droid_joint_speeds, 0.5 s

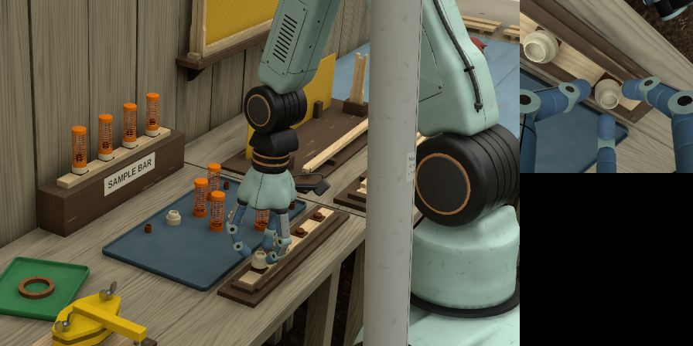R joints -6 20 137 2 15 -113, 306 38 60, -1 2 -100, -45 89 2, 33, tips 0 -24 146, 21 13 147, -21 12 146. Torso joints 277. Base. Camera -594 898 776, 66 -62 -42, -66 -75 7

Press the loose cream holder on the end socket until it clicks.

[-0.04, -0.09, 0.02, -0.19, 0.05, 0.22, 0.77, 0.000, 0.000, 0.000, 0.000, 0.000, 0.000, 0.000, 0.000, 0.000, 0.000, 0.000, 0.000, 0.000]
